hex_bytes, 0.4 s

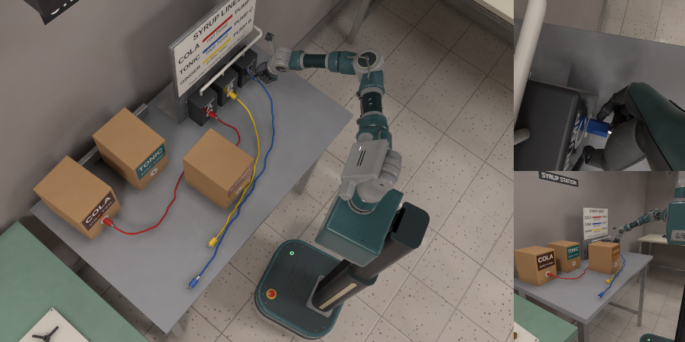R 125 1602 1122, -75 66 -7, 51 64 57, 24, tips 15 20 124, 15 74 125, 6 44 74, -10 40 66, -22 39 59. Base. Camera 1665, 8 91 40, 100 -9 0

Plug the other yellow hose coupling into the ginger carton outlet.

83E7906E4800800800C0280080080080080080080080080080080080080C801801800800800
